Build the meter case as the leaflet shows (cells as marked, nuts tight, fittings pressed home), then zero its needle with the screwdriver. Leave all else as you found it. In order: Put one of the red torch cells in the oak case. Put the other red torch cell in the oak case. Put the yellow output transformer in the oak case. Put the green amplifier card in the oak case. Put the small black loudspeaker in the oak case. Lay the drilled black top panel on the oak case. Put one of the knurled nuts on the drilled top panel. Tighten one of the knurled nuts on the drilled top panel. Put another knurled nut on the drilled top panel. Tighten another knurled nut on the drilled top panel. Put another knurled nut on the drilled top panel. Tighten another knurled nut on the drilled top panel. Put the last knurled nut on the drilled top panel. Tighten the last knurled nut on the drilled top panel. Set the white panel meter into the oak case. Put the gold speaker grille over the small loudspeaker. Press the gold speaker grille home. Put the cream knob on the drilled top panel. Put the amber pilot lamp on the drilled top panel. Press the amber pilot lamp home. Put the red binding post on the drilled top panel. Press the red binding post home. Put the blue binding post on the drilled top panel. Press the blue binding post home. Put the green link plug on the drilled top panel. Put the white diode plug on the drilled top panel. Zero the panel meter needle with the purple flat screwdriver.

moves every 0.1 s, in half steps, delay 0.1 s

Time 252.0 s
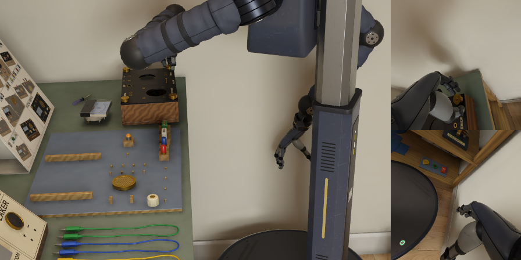C526 R584779757532594489411534532096t515488623i521606624m504606625r487607622l472604602e637661753 L477684762500600500540500408032t515477624i524430625m506430625r490460566l478461559e461638662

Li500512500m500512500
Li500506500m500508500
Lt501494498i499501499m500501498r500500499
Lt501486495i498504497m500504496r500500497l501500497
Lt502481492i498507496m500508495
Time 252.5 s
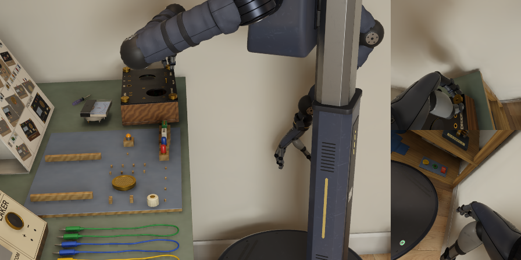C526 R584779757532594489411534532096t515488623i521606624m504606625r487607622l472604602e637661753 L477684762500600500540500408018t515471625i524438626m506437626r490460566l478461559e461638662

Lt501482493i499508497r500500497
Lt501482494i499510497m500511496r500500497l501499497
hold
Lr500500497
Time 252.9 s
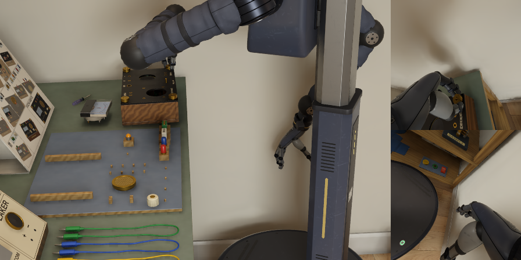C526 R584779757532594489411534532096t515488623i521606624m504606625r487607622l472604602e637661753 L477684762500600500540500408016t516469624i524439625m507437625r490460561l479460555e461638662

L500498500500502500500t501478493i498510497m499511496r500499497l500500498
L500500500500520500500t502469487i498514495m499515493l500500498
L498500499500538500500t502468486i498515495m499516493r500499497l500500498
L498498499501530498500i498516494l500499498
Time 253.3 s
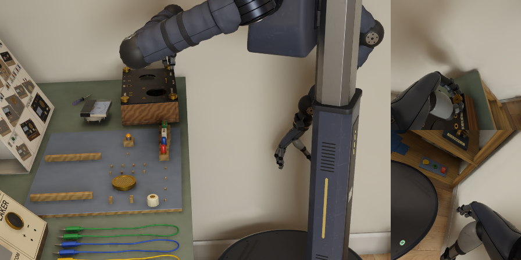C526 R584779757532594489411533532096t515488623i521606624m504606625r487607622l472604602e637661753 L476685762500600500531500405015t517469624i524439625m506438625r490459559l479460553e460638661

L500498500501512498500r500499498
hold
hold
L500500500500522500500t498469487i496514495r499498499l500499499
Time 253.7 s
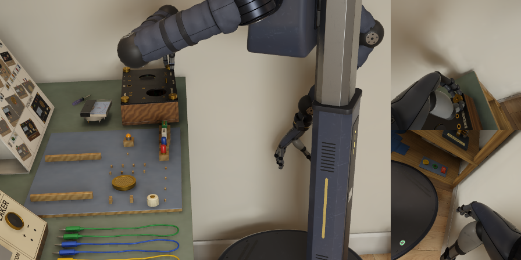C526 R584779757532594489411534532096t515488623i521606624m504606625r487607622l472604602e637661753 L476684762500600500522500403014t519468624i525440625m506438625r490459556l478459551e459636660

L500500500500540500500
L500498500500530500500
Lt494470486i497515494
hold
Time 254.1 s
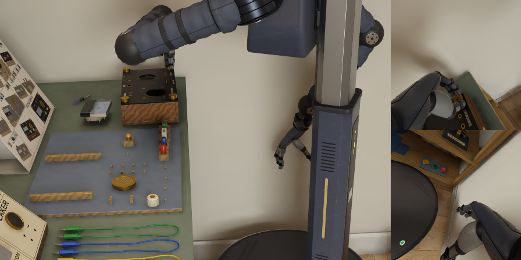C526 R584779757532594489411534532096t515488623i521606624m504606625r487607622l472604602e637661753 L476684761500600500504500400013t522467624i524439625m506438625r490457556l478458550e458634659

hold
L502500501500518500500t492470486
L502500501500532500500
L502500501500524500500
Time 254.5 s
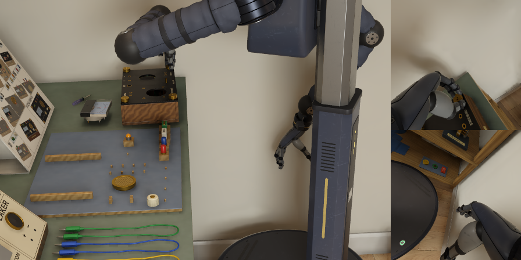C526 R584779757532594489411534532096t515488623i521606624m504606625r487607622l472604602e637661753 L476684761500600500496500400012t522467624i525440625m506438625r490457556l478458550e458633659

L502498501500510500500t490470486
hold
hold
L500500500500518500500t489470486i496513495
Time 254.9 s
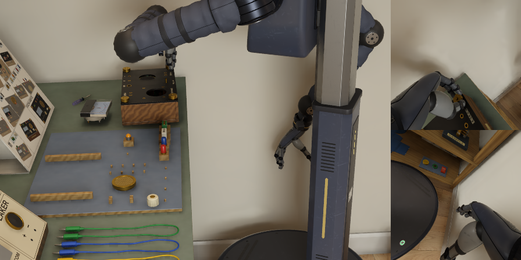C526 R584779757532594489411534532096t515488623i521606624m504606625r487607622l472604602e637661753 L476684761500600500489500401012t522467624i525440625m506438625r490457556l478458550e457632659

L500500500500532500500
L500500500500526500500t488470486
hold
Lt487470485i498515494
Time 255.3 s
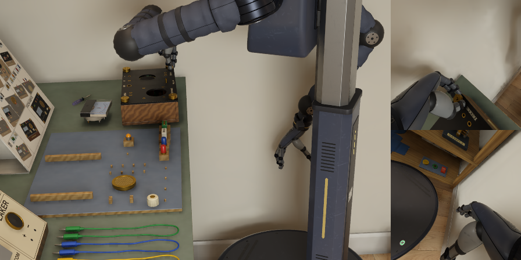C526 R584779757532594489411534532096t515488623i521606624m504606625r487607622l472604602e637661753 L476684761500600500474500403014t521467624i524439625m506438625r490457556l478458550e457631660

L502500501
Lt497477491i498512496m500511495
Lt500492498i498504499m500504499
Lt503500500i499499500m500499500
Lt503502500i499497500m500497500
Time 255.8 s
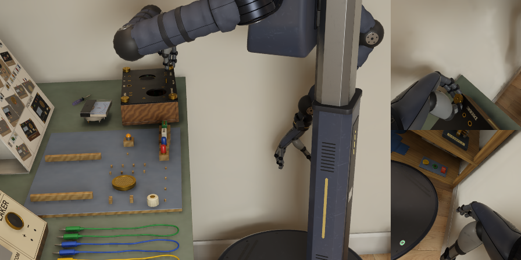C526 R584779757532594489411534532096t515488623i521606624m504606625r487607622l472604602e637661753 L476684762500600500474500403016t512469624i524438625m505438625r490457556l478458550e457631660

L503500500t502502500i499496500m500496500
Lt501503500i499495500m500496500
Lt501506500i500494500m500493500r500502504l500502504
Lm501495500r500501504l500501503
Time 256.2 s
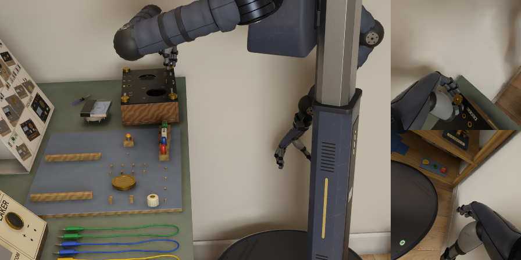C526 R584779757532594489411534532096t515488623i521606624m504606625r487607622l472604602e637661753 L476684762500600500473500404024t515473624i523434625m505434625r490457556l478458550e457631660

Lt500503500m501497500r500502507l501502506
Lr500500504l501501502
Lr500500504l501502503
Lr500500502l501501503
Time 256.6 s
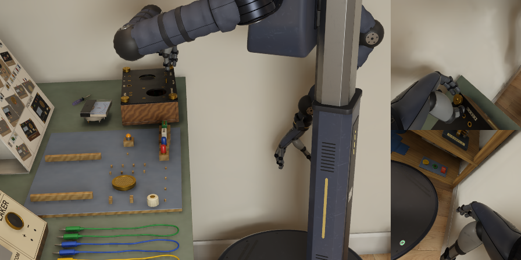C526 R584779757532594489411534532096t515488623i521606624m504606625r487607622l472604602e637661753 L476684762500600500473500404032t515477624i524430625m506430625r490459563l478461556e457631660

L500496500r500500502
L500478500r500500502e494482501
L500460500l500500501
L500468500r500501501
hold
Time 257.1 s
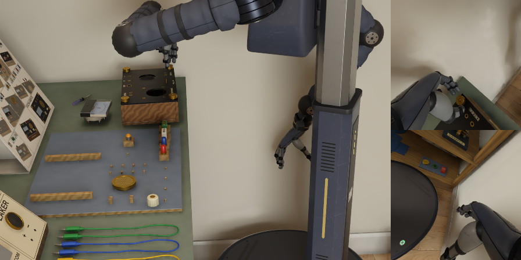C526 R584779757532594489411534532096t515488623i521606624m504606625r487607622l472604602e637660753 L476680762500600500474500404032t515477624i524430625m506430625r490459565l479461559e456628660

Lr500501501
L500500500
hold
Lt500503501i500495501m500498501r500500501
Lt500514502i499484502m500489502r500502512l501501504
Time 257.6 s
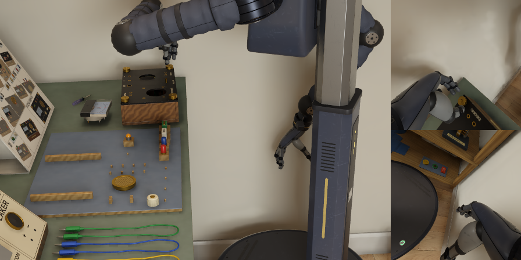C526 R584779757532594489411534532096t515488623i521606624m504606625r487607622l472604602e637661753 L476679762500600500473500404032t515477624i524430625m506430625r490460566l479462559e456627660

Lt500526501i498472501m499477502r499492537l501499527
Lt500531498i497471498m498474501r496456554l497475547
Lt500523497m498474498r498432542l492442541
Li499491497l492439519
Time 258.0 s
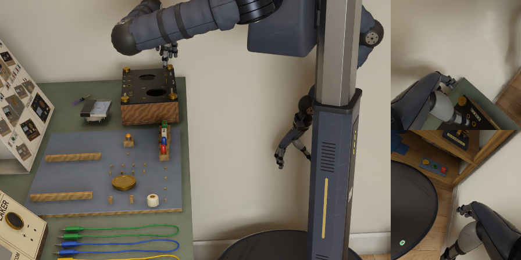C526 R584779757532594489411534532096t515488623i521606624m504606625r487607622l472604602e637661753 L476679762500600500473500404087t515504625i522400626m505406627r488440615l478453598e456627660

Lr501474501l496457497
Lr500491498l500486495
Ll500493496
hold
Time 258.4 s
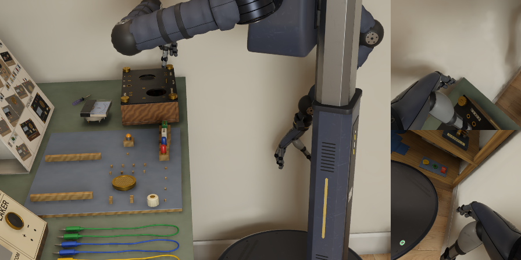C526 R584779757532594489411534532096t515488623i521606624m504606625r487607622l472604602e637661753 L476679762500600500473500404096t515512623i521398625m504394625r488396622l472399604e456627660

L497500498500498500500t500495501i500501500m500505500r500503500l500501500
L482500484500484500500l500502501
L469500468500470500500t500496501i500499499m500501500r500505500l500503502
L461500459500464500500t500493502i500498500m500500501l500501501
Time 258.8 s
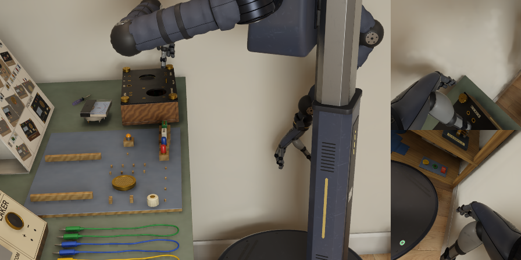C526 R584779757532594489411534532096t515488623i521606624m504606625r487607622l472604602e637661753 L474679759500600500481500402092t515507624i521403627m504398625r487397622l472399604e456627659

L459500458500462500500t500499500i500495498m500502500
L460502461500462500500i500497499
L460502461500462500500t500503499
L460500461500462500500
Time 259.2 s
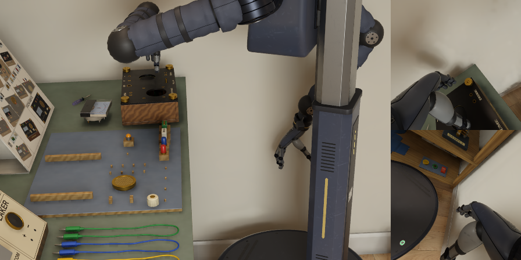C526 R584779757532594489411534532096t515488623i521606624m504606625r487607622l472604602e637661753 L465679751500600500509500400091t515505625i521399625m505399625r487399622l472400604e455628648

L460500461500462500500
L460502461498462499500e500498467
L460502461499462502500
L460500461499462502500
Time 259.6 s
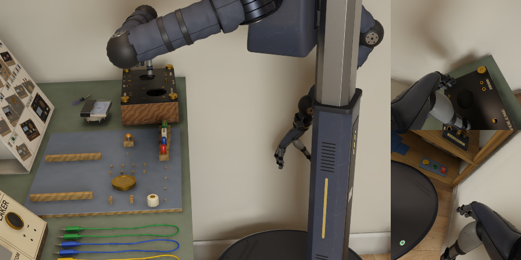C526 R584779757532594489411534532096t515488623i521606624m504606625r487607622l472604602e637661753 L455679741500600500541500409093t515507624i521399626m505400625r487399622l472400604e455629638

L460500461500462500500
L458502460500462500500
L461502459500462500500
L460500461500464500500
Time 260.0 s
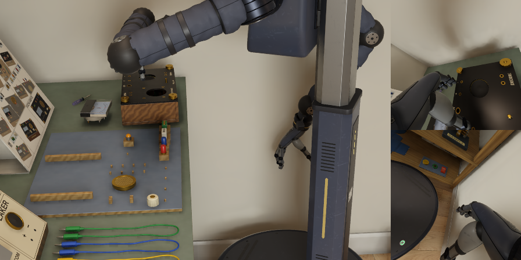C526 R584779757532594489411534532096t515488623i521606624m504606625r487607622l472604602e637661753 L446679732500600501565501424093t515507624i521399626m505400625r487399622l472400604e457630632

L460502461497464500500
L460502461497462500500
L460500461500462500500e503498487
L460500461500462500500e501496488
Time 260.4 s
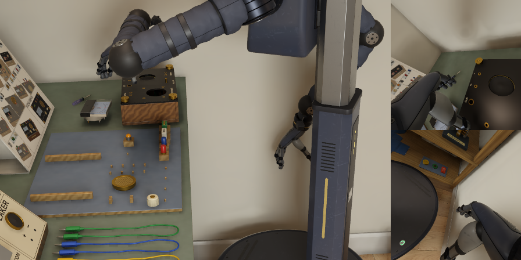C526 R584779757532594489411534532096t515488623i521606624m504606625r487607622l472604602e637661753 L438679724500600500584500445093t515507624i521399626m505400625r487399622l472400604e458631628

L460502461499462502500e502498491
L460502461499462502500
L460502461500462500500
L458502460500462500500
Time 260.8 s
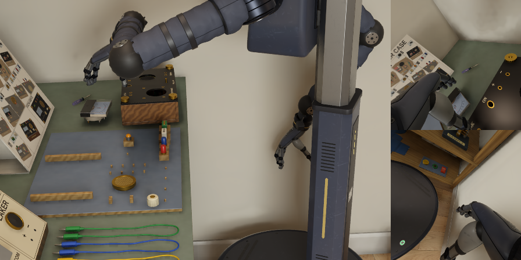C526 R584779757532594489411534532096t515488623i521606624m504606625r487607622l472604602e637660753 L430680716500600500595500468093t515507624i521399626m505400625r487399622l472400604e458631627

L461504459500464500500
L469512468498472499500
L479518481498480499500
L491514493499490502500
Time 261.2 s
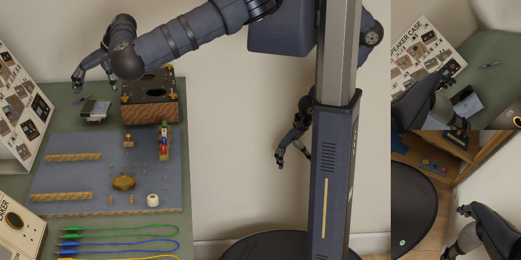C526 R584779757532594489411533532096t515488623i521606624m504606625r487607622l472604602e637661753 L422682709501600500600499491092t515507624i521399626m505400625r487399622l472400604e459632625

L498506499
hold
L501500498500500500500
L500504500
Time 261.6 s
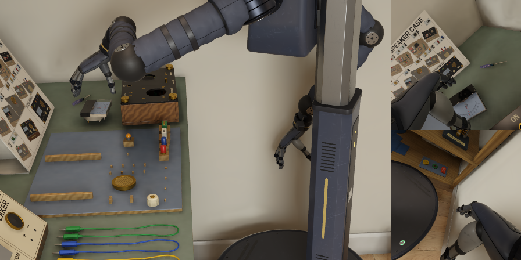C526 R584779757532594489411534532096t515488623i521606624m504606625r487607622l472604602e637661753 L422683708500600500600500494092t515507624i521399626m505400625r487399622l472400604e459632626

L500522500
L501540498e503510502
L500544497500498500500
L498536499
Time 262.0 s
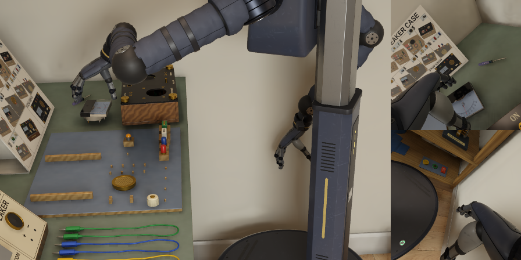C526 R584779757532594489411534532096t515488623i521606624m504606625r487607622l472604602e637661753 L422689708500600500600500494092t515507624i521399626m505400625r487399622l472400604e460634626

L500532500
L500528500
L500516500
hold
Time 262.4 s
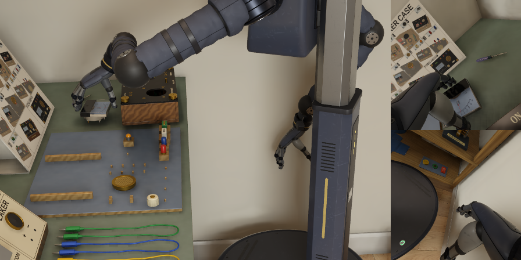C526 R584779757532594489411534532096t515488623i521606624m504606625r487607622l472604602e637661753 L422695708500600500600500495092t515507624i521399626m505400625r487399622l472400604e461637627

hold
Lt500495500i500503500m499505500r500503500l500503502
Lt500487500i500511500m499512500r500511500l501510504
Lm500512500r500511500
Lt500490500i500509499m500505500r500511500l500507503
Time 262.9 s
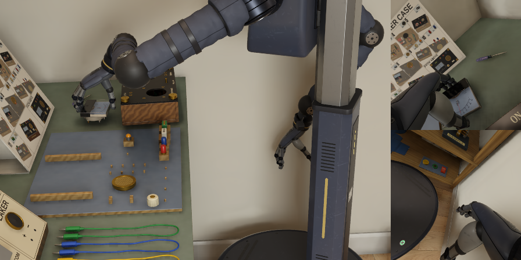C526 R584779757532594489411534532096t515488623i521606624m504606625r487607622l472604602e637661753 L422695708500600500600500495076t515499624i521408626m504408625r487408622l473408608e461637627

Lt500494501i500498500m500501500r500499500l500501501
Lt500481501i500503501m500503500r500501500
Lt501470499i500509502m500506500r500502500
Lt500469498i500514501m500509500
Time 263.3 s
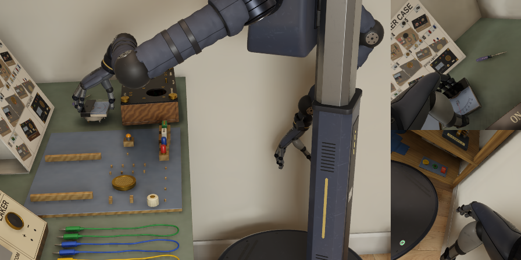C526 R584779757532594489411534532096t515488623i521606624m504606625r487607622l472604602e637661753 L422695708500600500600500495075t516496625i521407626m504407625r487407622l473410609e461637627

L500496500i500515500m501511499
L500470500t499472497
L502438501l500499500
L507418501e487466495
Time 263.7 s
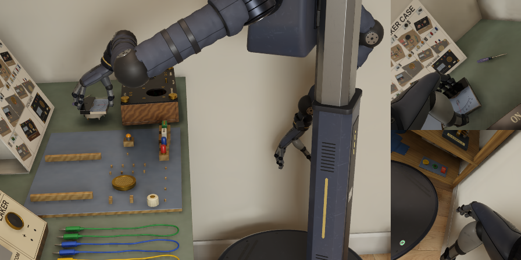C526 R584779757532594489411534532096t515488623i521606624m504606625r487607622l472604602e637661753 L422689708500600500600500495074t516496625i521408626m504407625r487407622l473410609e460635626

L513416500500502500500e487462495
L514436501500514500500
L516460502498526499500
L514478501498534499500
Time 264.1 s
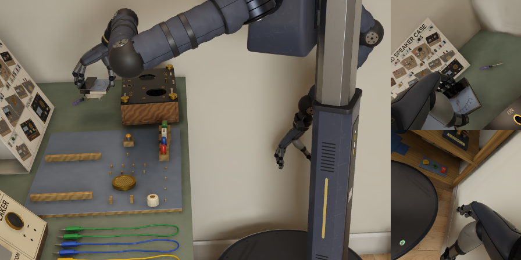C526 R584779757532594489411534532096t515488623i521606624m504606625r487607622l472604602e637660753 L424676708500600500599500488074t516496625i521408626m504407625r487407622l473409609e458629624

L513484500500536500500
L513486500501538498500
L514488501501538498500
L516490502500538500500
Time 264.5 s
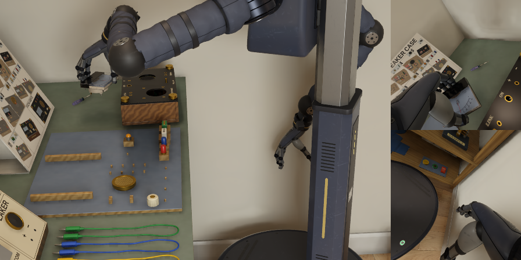C526 R584779757532594489411534532096t515488623i521606624m504606625r487607622l472604602e637661753 L427673708500600500592499462074t516496625i521408626m504407625r487407622l473409609e459627618

L517494501500538500500
L517496501500536500500
L517498501500536500500e504486478
L519498502501538498500e504484478
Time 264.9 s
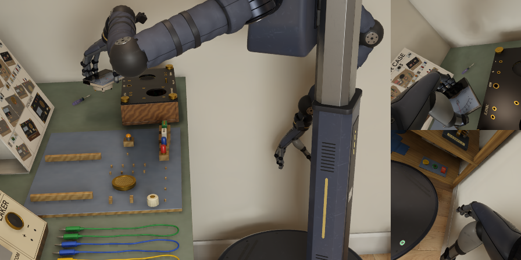C526 R584779757532594489411534532096t515488623i521606624m504606625r487607622l472604602e637661753 L431672709500600499576500435074t516496625i521408626m504407625r487407622l473409609e461624612

L520498500501538498500
L520498500500538500500r501505500
L520500500500536500500
L519500502500536500500
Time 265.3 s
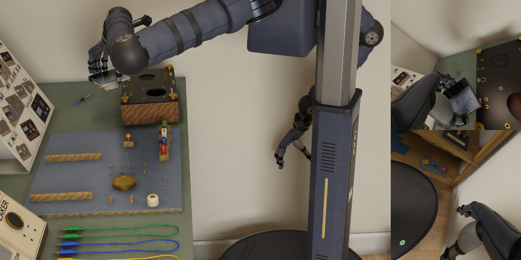C526 R584779757532594489411534532096t515488623i521606624m504606625r487607622l472604602e637661753 L435671709500600499557499418074t516496625i521408626m504407625r487407622l473409609e462622609

L519500502500538500500
L520498500501538498500
L520498500501538498500
L517500501500538500500
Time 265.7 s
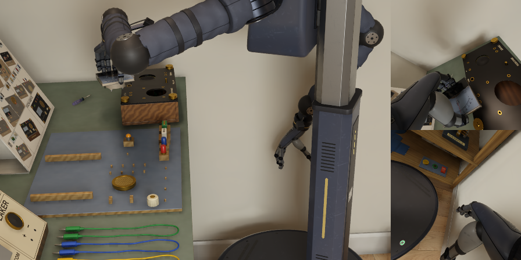C526 R584779757532594489411534532096t515488623i521606624m504606625r487607622l472604602e637661753 L439671709500600500532500405074t516496625i521408626m504407625r488407622l473409609e462621608

L519500502500536500500
L520498503500536500500
L520498500500538500500
L520500500500538500500
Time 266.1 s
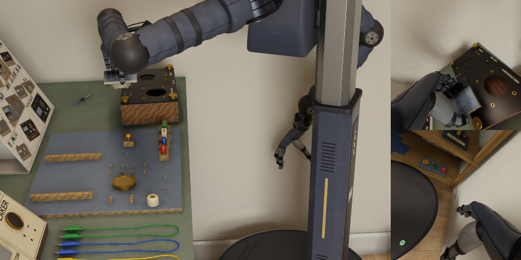C526 R584779757532594489411534532096t515488623i521606624m504606625r487607622l472604602e637661753 L444671709500600500501500400074t516496625i521408626m504407625r488407622l473409609e462621609

L520500500500538500500
L519498502500538500500e493498512
L519498502500538500500e493498512
L519500502500536500500e493502515
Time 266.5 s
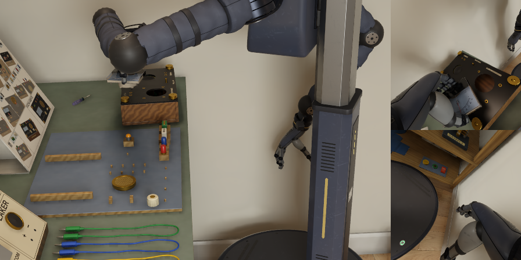C526 R584779757532594489411534532096t515488623i521606624m504606625r487607622l472604602e637661753 L448671710500600500476500403074t516496625i521408626m504407625r488407622l473409609e461621610

L520500500501538498500
L520500500500538500500
L519500502500536500500
L519498502498536499500t498471498
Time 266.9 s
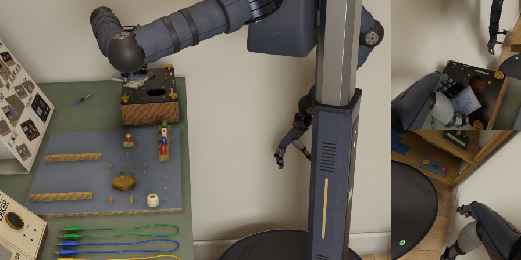C526 R584779757532594489411534532096t515488623i521606624m504606625r487607622l472604602e637661753 L452672710500600500450500413074t516496625i521408626m504407625r488407622l473409609e459622614

L519498502498538499500
L519498502500538500500
L520500500500538500500
L520500500500538500500
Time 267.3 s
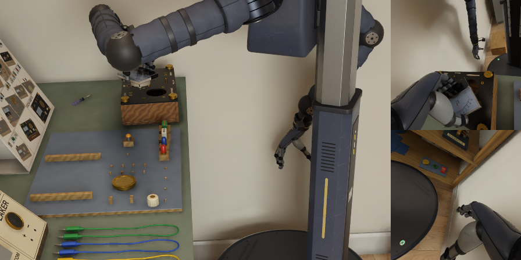C526 R584779757532594489411534532096t515488623i521606624m504606625r487607622l472604602e637661753 L456671710500600500428500431074t514497625i521408626m504407625r488407622l473409609e458623620

L519500502500536500500e491496528
L519500502500536500500t501471497
L519498502500538500500
L522498502500538500500
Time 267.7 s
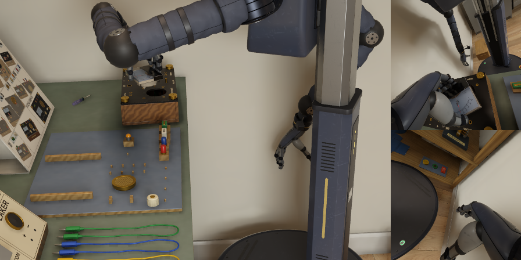C526 R584779757532594489411534532096t515488623i521606624m504606625r487607622l472604602e637661753 L460672710500600500412500453074t514497625i521408626m504407625r488407622l473409609e456623626

L522500502500538500500
L520502500498536499500
L517504501498536499500
L514510501500528500500
